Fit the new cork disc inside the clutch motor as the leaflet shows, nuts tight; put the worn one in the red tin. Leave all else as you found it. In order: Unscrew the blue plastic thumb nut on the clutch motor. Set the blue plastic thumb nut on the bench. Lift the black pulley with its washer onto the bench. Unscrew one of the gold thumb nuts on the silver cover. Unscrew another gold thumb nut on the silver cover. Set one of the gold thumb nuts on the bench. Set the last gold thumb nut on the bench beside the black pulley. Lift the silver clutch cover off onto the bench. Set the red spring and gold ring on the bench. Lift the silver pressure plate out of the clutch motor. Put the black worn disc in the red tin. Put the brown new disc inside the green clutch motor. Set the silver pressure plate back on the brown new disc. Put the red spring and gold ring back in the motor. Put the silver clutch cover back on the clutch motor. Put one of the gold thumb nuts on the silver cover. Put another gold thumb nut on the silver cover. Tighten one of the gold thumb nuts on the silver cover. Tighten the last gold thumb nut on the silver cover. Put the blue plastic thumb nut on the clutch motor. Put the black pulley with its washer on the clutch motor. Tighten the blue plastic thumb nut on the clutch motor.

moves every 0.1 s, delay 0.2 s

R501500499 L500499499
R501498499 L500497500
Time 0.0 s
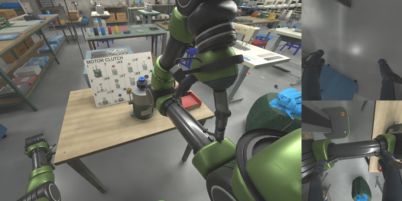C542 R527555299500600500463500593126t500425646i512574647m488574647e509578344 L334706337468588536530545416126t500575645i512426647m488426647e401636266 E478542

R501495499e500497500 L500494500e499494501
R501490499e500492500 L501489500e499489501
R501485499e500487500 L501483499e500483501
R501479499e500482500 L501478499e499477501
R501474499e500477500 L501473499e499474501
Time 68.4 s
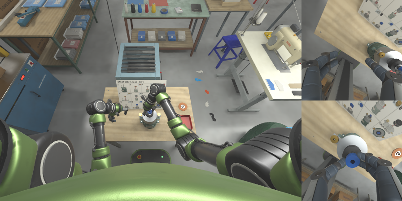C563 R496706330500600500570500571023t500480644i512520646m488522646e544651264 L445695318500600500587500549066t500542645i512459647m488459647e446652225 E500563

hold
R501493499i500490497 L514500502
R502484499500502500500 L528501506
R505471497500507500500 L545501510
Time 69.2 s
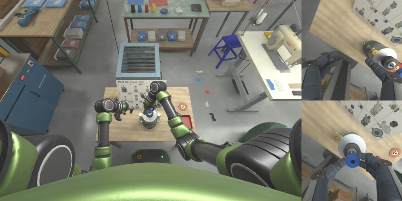C563 R497699330500600500573500569024t500481644i512520646m488522646e544651263 L457695321500600500587501549066t500542645i512459647m488459647e443652227 E500563

R555513461500519500500t500517493i500487495m500485495 L563501514
R555520461500520499500t500515494i500488496m500486496 L563502514
R553525462500520499500t500512496i500490497m500488497 L560503514
R547533465500521499500 L548507512500499499500
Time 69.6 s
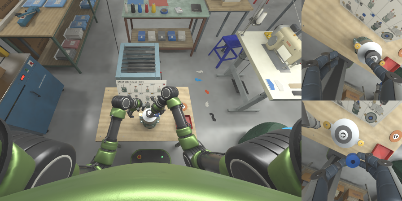C563 R511697320499600500585501552023t500481644i512520646m488522646e552654247 L477696326499600500587501549066t500542645i512459647m488459647e440653235 E500563

R540542470500521500500m500488496 L534510508
R529553478500521500500 L518509503
R518561486500521499500t500514495i500489497m500487496
R508566493500521499500t500516494i500488496m500486495
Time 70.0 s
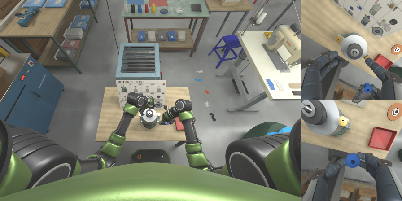C563 R527707308499600500595501530024t500480644i512520646m488522646e554652228 L494698331500600500587501550066t500542645i512459647m488459647e442654245 E500563

R503568497500520499500t500518493i500486495m500484495
R501569498501519500500t500519492i500485494m500483494
R500569499501519500500
R500568498501519500500i500485495 L500499499
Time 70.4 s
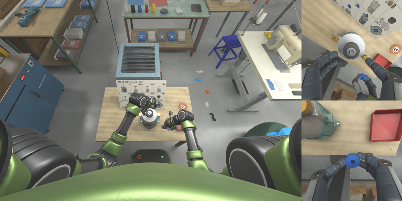C563 R532728305500600499600500507023t500481644i512520646m488522646e553651223 L496700331500600500587500550066t500542645i512459647m488459647e443654246 E500563

R500565499501518500500 L500499499
R500556498501516499500
R500543499501512499500
R500529499
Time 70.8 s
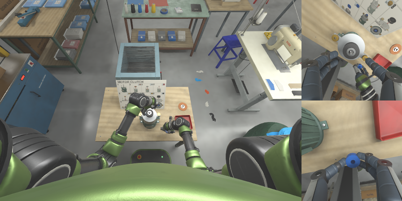C563 R532751305499600499599500485023t500481644i512520646m488522646e553652228 L496700331500600500587500550066t500542645i512459647m488459647e443654246 E500563

R500519500501503500500
R500511499t500516494i500487496m500485495
Rt500512496i500490497m500488496
hold
